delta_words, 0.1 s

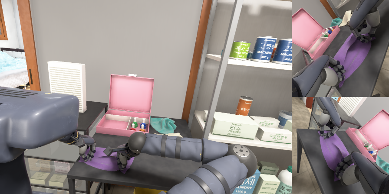R -56 532 570, 0 100 1, -44 -1 90, 0, tips 18 39 122, 24 51 124, 6 43 123, -10 41 57, -22 41 52. L -219 530 605, 0 100 1, -56 1 -83, 0, tips 16 -38 125, 25 -52 124, 7 -48 126, -10 -40 59, -21 -40 54. Base. Camera 545, 3 33 94, 100 -9 0

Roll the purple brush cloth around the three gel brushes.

R right 1 down 3 tipaway 0t501522490i497489495m499490493r499501499l500500500 L left 1 down 5 tipaway 0t503469485i496512495m497517490r500499498l500499499 B500500500
